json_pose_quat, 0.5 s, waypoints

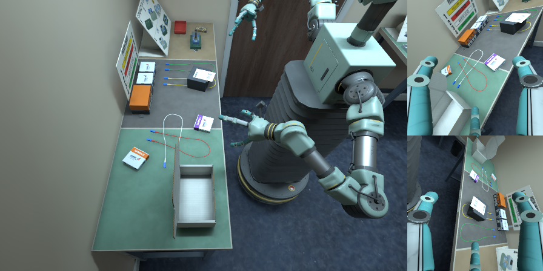R 379 -387 1112, 44 75 -50, 90 -34 28, 142, tips 0 -82 147, 71 41 147, -71 41 147. L 486 226 1088, 67 -55 -50, -63 -78 1, 142, tips 0 82 147, 71 -41 147, -71 -41 147. Base. Camera 657 728 1774, -6 -55 -83, -100 4 4
{"right": {"position": [0.379, -0.387, 1.112], "rotation": [0.174, -0.671, -0.546, -0.469], "gripper": 0.142, "thumb": [0.000, -0.082, 0.147], "index": [0.071, 0.041, 0.147], "middle": [-0.071, 0.041, 0.147]}, "left": {"position": [0.486, 0.226, 1.088], "rotation": [0.172, 0.817, -0.285, 0.472], "gripper": 0.142, "thumb": [0.000, 0.082, 0.147], "index": [0.071, -0.041, 0.147], "middle": [-0.071, -0.041, 0.147]}, "base": [0.000, 0.000, 0.000]}

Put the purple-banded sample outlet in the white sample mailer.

{"right": {"position": [0.380, -0.386, 1.112], "rotation": [0.173, -0.672, -0.547, -0.469]}, "left": {"position": [0.487, 0.227, 1.087], "rotation": [0.173, 0.817, -0.284, 0.471]}, "base": [0.078, 0.018, 0.279]}
